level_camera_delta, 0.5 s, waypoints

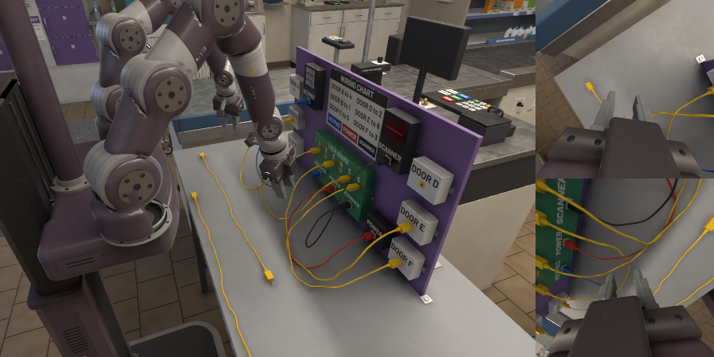R 44 532 764, 21 96 21, -51 29 -81, 34. L -139 527 1169, -1 93 36, 94 13 -33, 34. Base. Camera 1537, 0 55 84, 100 0 0

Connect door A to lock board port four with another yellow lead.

R462552372467559500500 L396557520510441493500
